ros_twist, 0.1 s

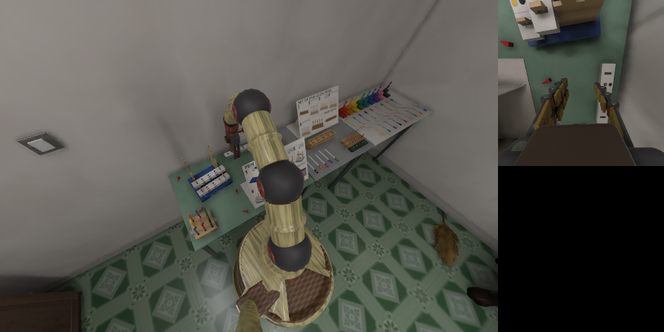R 667 -178 111, 0 1 -100, 100 -4 0, 56. Camera 39 148 969, 46 -33 -82, -58 -82 0

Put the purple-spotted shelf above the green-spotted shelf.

twist: {linear: {x: 0.144, y: -0.150, z: -0.091}, angular: {x: -0.01, y: -0.02, z: -0.10}}
gripper: {position: 0.056}
